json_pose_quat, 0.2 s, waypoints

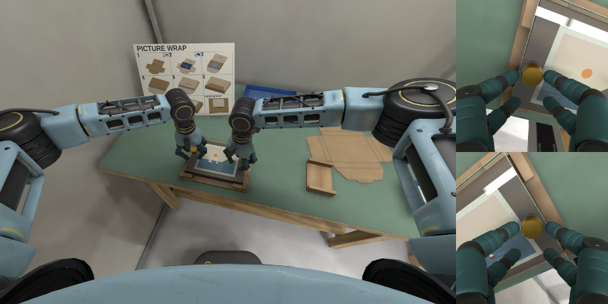R 442 -40 67, 0 0 -100, -70 -72 0, 28, tips 19 -22 131, 19 23 131, -19 22 131, -19 -22 131. L 479 129 67, 0 0 -100, 8 -100 0, 27, tips 18 21 131, 19 -22 131, -19 -22 131, -19 22 131. Base. Head 0 55. Camera 127 0 580, 57 0 -82, 0 -100 0
{"right": {"position": [0.442, -0.040, 0.067], "rotation": [0.002, 0.927, -0.375, 0.000], "gripper": 0.028, "thumb": [0.019, -0.022, 0.131], "index": [0.019, 0.023, 0.131], "middle": [-0.019, 0.022, 0.131], "ring": [-0.019, -0.022, 0.131]}, "left": {"position": [0.479, 0.129, 0.067], "rotation": [0.002, -0.999, -0.038, 0.000], "gripper": 0.027, "thumb": [0.018, 0.021, 0.131], "index": [0.019, -0.022, 0.131], "middle": [-0.019, -0.022, 0.131], "ring": [-0.019, 0.022, 0.131]}, "base": [0.000, 0.000, 0.000], "head": [0.001, 0.961]}

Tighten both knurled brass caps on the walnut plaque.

{"right": {"position": [0.445, -0.039, 0.067], "rotation": [0.000, 0.901, -0.434, -0.001], "gripper": 0.005, "thumb": [0.019, -0.011, 0.130], "index": [0.019, 0.010, 0.129], "middle": [-0.019, 0.010, 0.129], "ring": [-0.019, -0.010, 0.129]}, "left": {"position": [0.479, 0.132, 0.067], "rotation": [0.000, -1.000, 0.026, 0.001], "gripper": 0.005, "thumb": [0.018, 0.012, 0.130], "index": [0.019, -0.011, 0.129], "middle": [-0.019, -0.011, 0.129], "ring": [-0.019, 0.010, 0.129]}, "head": [0.002, 0.959]}
